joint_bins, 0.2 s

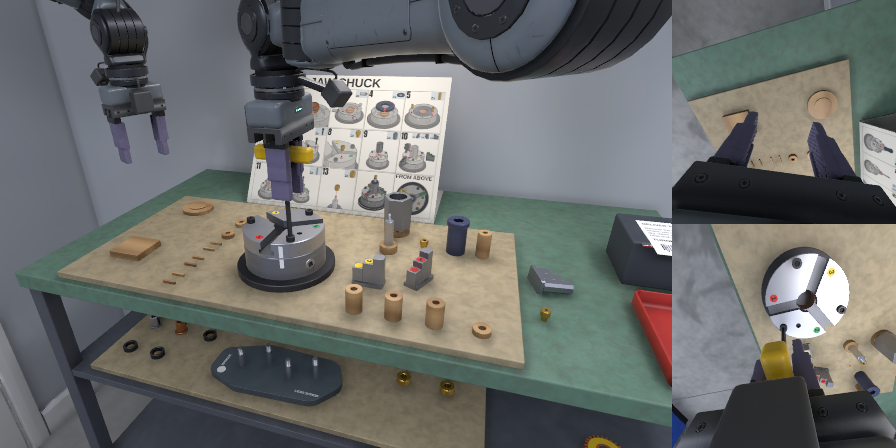R joints -13 14 -47 111 -13 -93 -26, 209 -27 169, -1 -1 -100, 100 -4 -1, 22. L joints 18 56 -50 101 -68 -37 0, 331 330 160, 0 0 -100, 91 -40 0, 62. Torso joints 786. Base. Camera -302 -285 382, 85 31 -43, 33 -94 -2

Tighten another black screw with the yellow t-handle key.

128 128 125 129 150 127 162 45 128 128 128 128 128 128 128 168 128 128 128 128
